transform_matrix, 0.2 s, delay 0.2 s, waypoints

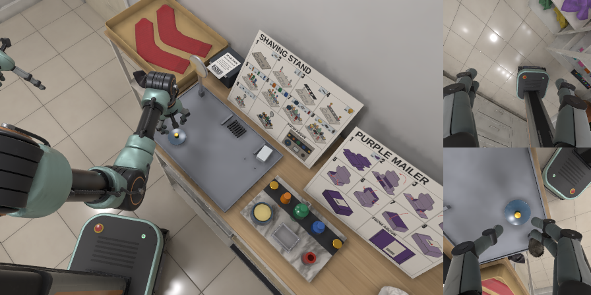R 466 -296 96, 0 0 -100, -58 81 0, 46, tips 0 -32 145, 12 31 147, -12 31 147. L 490 231 189, 0 0 -100, 0 -100 0, 126, tips 0 75 145, 12 -74 147, -12 -74 147. Base. Camera -10 -552 1032, 41 7 -91, 17 -99 0
right matrix: -0.814 -0.580 -0.004 0.466 -0.580 0.814 -0.001 -0.296 0.004 0.001 -1.000 0.096; gripper: 0.046; thumb: 0.000 -0.032 0.145; index: 0.012 0.031 0.147; middle: -0.012 0.031 0.147
left matrix: 1.000 0.000 -0.002 0.490 0.000 -1.000 0.000 0.231 -0.002 0.000 -1.000 0.189; gripper: 0.126; thumb: 0.000 0.075 0.145; index: 0.012 -0.074 0.147; middle: -0.012 -0.074 0.147
base: 0.000 0.000 0.000

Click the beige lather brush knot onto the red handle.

right matrix: -0.814 -0.580 -0.004 0.475 -0.580 0.814 -0.001 -0.278 0.004 0.001 -1.000 0.103; gripper: 0.045
left matrix: 1.000 0.000 -0.001 0.492 0.000 -1.000 0.000 0.230 -0.001 0.000 -1.000 0.188
base: 0.000 0.001 0.000
